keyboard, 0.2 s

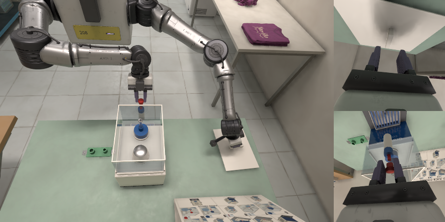R -63 575 476, 2 94 -35, 100 0 6, 22. L 409 781 393, 47 88 6, -12 -1 99, 42. Base. Camera 877, 7 81 58, 100 -8 0

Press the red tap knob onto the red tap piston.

R> f1 x22
